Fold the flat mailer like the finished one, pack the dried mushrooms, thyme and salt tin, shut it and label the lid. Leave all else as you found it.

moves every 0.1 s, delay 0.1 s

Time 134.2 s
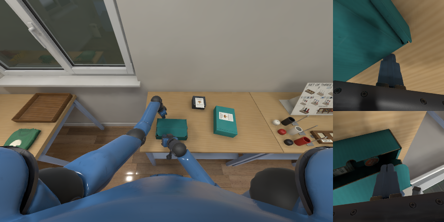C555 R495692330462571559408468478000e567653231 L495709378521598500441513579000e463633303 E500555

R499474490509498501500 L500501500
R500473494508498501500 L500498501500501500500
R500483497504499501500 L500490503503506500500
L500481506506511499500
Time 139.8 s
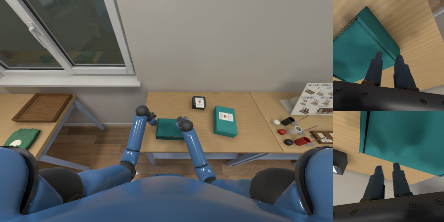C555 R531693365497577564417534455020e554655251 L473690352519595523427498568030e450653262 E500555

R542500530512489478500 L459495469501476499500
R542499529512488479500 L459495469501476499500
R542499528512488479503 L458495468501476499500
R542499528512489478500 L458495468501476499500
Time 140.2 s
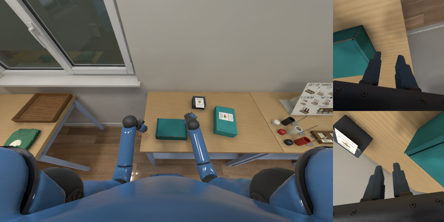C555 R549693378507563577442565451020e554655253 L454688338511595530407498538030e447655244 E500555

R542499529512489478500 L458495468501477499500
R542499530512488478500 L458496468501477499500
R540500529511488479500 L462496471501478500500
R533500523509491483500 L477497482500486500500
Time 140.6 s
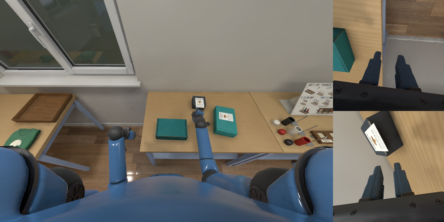C555 R567693391510546588475587457023e556654260 L437686325501594534400500504030e451653229 E500555

R525500517507493488500 L492499494500495500500
R520500514506494490500 L498500500
R519499513506495490500
R513499508504497493500
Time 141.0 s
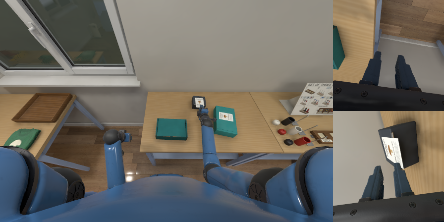C555 R576693398508535593494594465023e559653266 L434685323500594534400500500030e451653228 E500555

R506499503
hold
L500500499
hold
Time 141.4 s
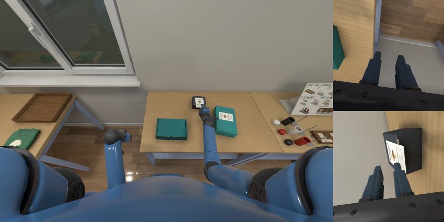C555 R578693399508534594497594466023e559652268 L434686323500594534400500500030e451653228 E500555

hold
B498501501
B491504504
B484506506
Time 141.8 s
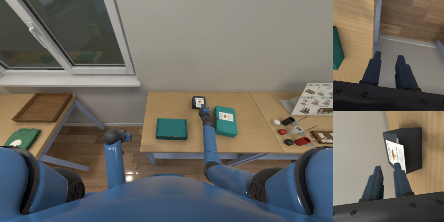C555 R578693398508534594497594466023e558652266 L434686322500594534400500500030e451653226 E500555

B485505505
hold
hold
hold
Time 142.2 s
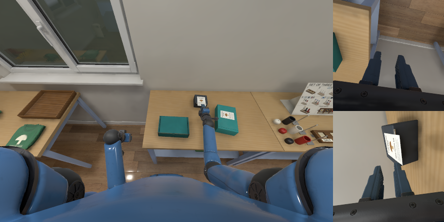C555 R578691400508533594497594467023e560653270 L435685324500594535400500500030e452653231 E500555

hold
hold
hold
hold
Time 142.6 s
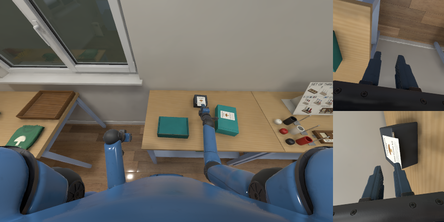C555 R578693398508534594497594466023e558652266 L434686322500594534400500500030e451653226 E500555

hold
hold
hold
R501501502 L501500502
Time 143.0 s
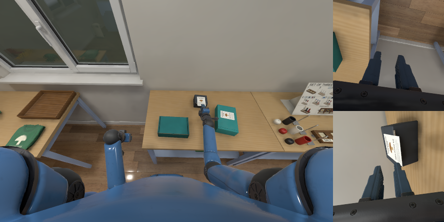C555 R578692399508534594497594466023e559652268 L434686323500594534400500500030e451653228 E500555

Re500505499 Le500505502
Re500510498 Le499510504
Re499514497 Le499514505
Re499514497 Le499515506
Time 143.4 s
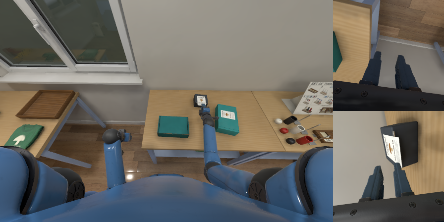C555 R578689399508534594497594466023e559653267 L434682323500594534400500500030e451653229 E500555

R500501500e500513498 Le499513505
Re500508499 L500500501
hold
hold
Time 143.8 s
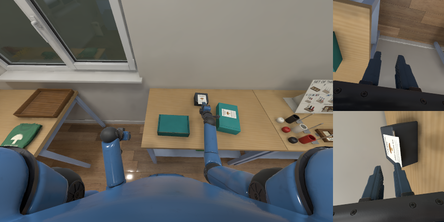C555 R578686398508534594497594466023e559653266 L434678323500594534400500500030e451654230 E500555

hold
hold
hold
R503511506
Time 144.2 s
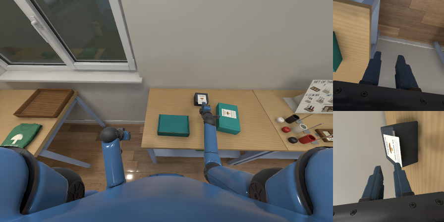C555 R578686399508534594497594466023e559653266 L434679323500594534400500500030e451654230 E500555

R506523513500501500500
R507527516
R507525516500501500497
R506516517
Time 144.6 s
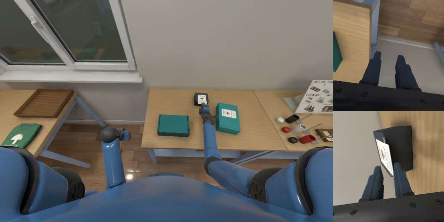C555 R580696405509534594496594466023e561650276 L434679323500594534400500500030e451654230 E500555

R504506518500501500500
R502501515
R501501510
hold
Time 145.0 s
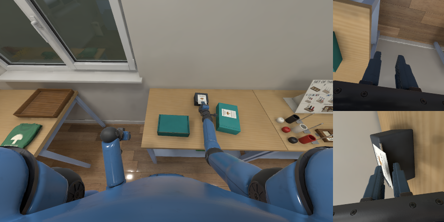C555 R582698411510534594496594466020e562646284 L434679323500594534400500500030e451654230 E500555

hold
R500500500
R500500500500500500480
hold
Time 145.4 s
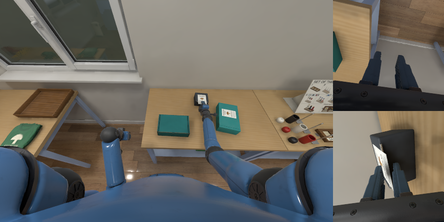C555 R582698412510534594496594466020e562646285 L434679323500594534400500500030e451654230 E500555

hold
hold
hold
hold
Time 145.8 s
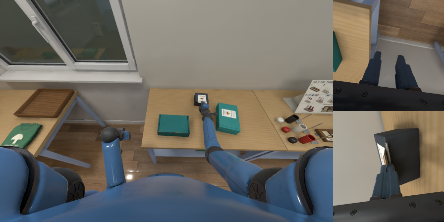C555 R582696413511532594496595468000e563646286 L434679323500594535400500500030e451654231 E500555

R500509499
R500508496
R499507492
R498505484
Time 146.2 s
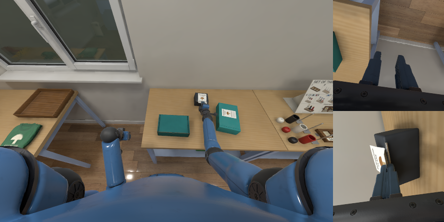C555 R581695411510532594497595469000e562647282 L434679323500594534400500500030e451654230 E500555

R498503476
R498499469
R498492467
R497488467
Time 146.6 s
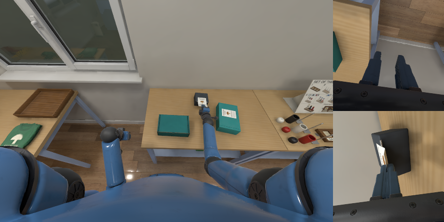C555 R580694399510534594496594467000e559652269 L434679323500594534400500500030e451654230 E500555

R497483469
R499473483
R500469496
R500479502
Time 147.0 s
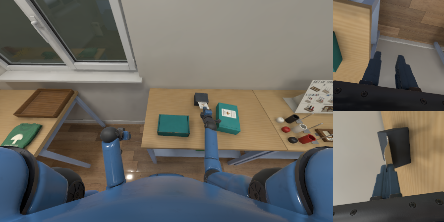C555 R580684391510534594496594466000e558654259 L434678323500594534400500500030e451654231 E500555

hold
hold
hold
R485491490500499500500 L516501512498500500496
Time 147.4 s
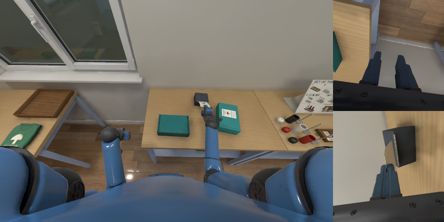C555 R579682391510534594496594466000e557654258 L434679323500594534400500500030e451654230 E500555

R469485480 L533502525496501500500
R460490475500499500500 L538502530495501500500
R457497474 L538503531495501500500
R456500473500499500500 L539503531495501500496
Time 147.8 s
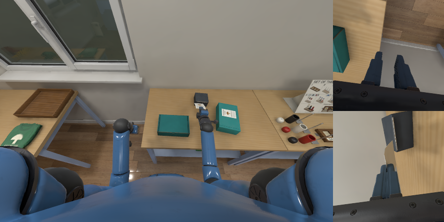C555 R564678381509534594497594466000e555655246 L450680335500596528400499501026e447655246 E500555

R456500473500498500500 L539502530495501500500
R456500472 L539502529496501499496
R456500472 L538502529496501499500
R455500472501498500500 L538502530495501500496
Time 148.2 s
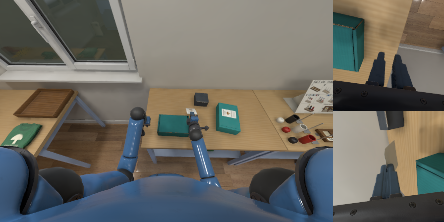C555 R544678368508534594497594466000e557654235 L467681349500598521400499502018e451653264 E500555

R455500473 L537502530495501500500
R456501473 L538503530496501500496
R456501473500498501500 L538503530496501499500
R457504474 L538502530496501499497
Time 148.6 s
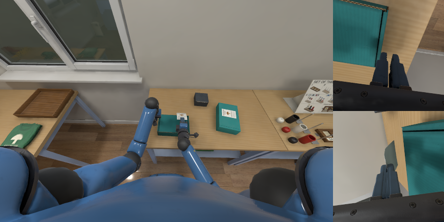C555 R525678356505533594498594467000e564654232 L484683362500599513400499504009e459647281 E500555

R461509476 L538502530496501500500
R476518486499499500500 L538502529495501500497
R492527496 L538503527496500499500
R499528499 L539508513498500499500
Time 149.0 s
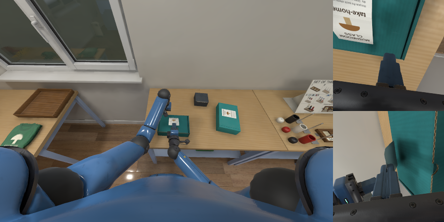C555 R514685349504534594498594466000e565654236 L500684375500600506400500504000e470635298 E500555

R500523499 L539515497
R499516498 L531524489
R500510497 L522529489
R500505498 L510526492
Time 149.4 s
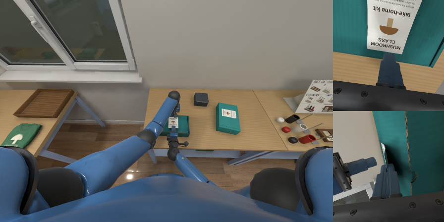C555 R514693348504534594498594466000e564654236 L514694372500600505400500504000e476632299 E500555

R500502500500500500512 L503518497
L499511499
R499500500500500500513 L499509499
R499499500 L499509499
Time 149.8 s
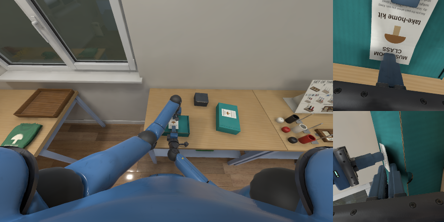C555 R514694349504534594498594466013e564654237 L516697372501600506400500505000e477632299 E500555

R501498499
R501497493
R500495485500500500507 L499508499
R498491474 L499503498
